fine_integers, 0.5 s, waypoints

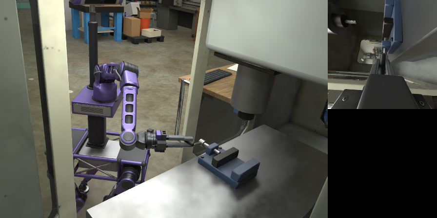R 505 -551 1018, 98 18 -1, -1 0 -100, 17. Camera 416 -1505 1608, -2 90 -43, 99 7 9
50494,-55073,101786,-12965,10783,-10701,1749

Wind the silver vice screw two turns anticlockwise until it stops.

55018,-50479,106274,-13171,10185,-10236,1409
